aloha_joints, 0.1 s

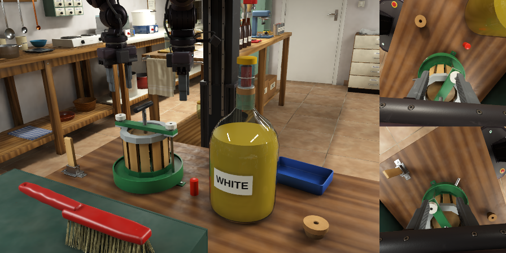R joints 61 34 -82 96 -84 -25 83, 424 -117 267, 0 0 -100, -92 39 0, 48. L joints 61 33 -82 96 -84 -25 -98, 426 113 267, 0 0 -100, 93 38 0, 48. Torso joints 945. Base. Camera 1215 558 511, -82 -45 -36, -47 88 -3
[1.066, 0.575, -1.433, 1.676, -1.459, -0.434, -1.708, 0.44, 1.062, 0.587, -1.429, 1.683, -1.465, -0.434, 1.440, 0.43, 0.945, 0.000, 0.000, 0.000]

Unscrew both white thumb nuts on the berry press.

[1.089, 0.557, -1.469, 1.635, -1.427, -0.416, -1.727, 0.44, 1.088, 0.562, -1.467, 1.639, -1.434, -0.415, 1.425, 0.43, 0.946, 0.000, 0.000, 0.000]
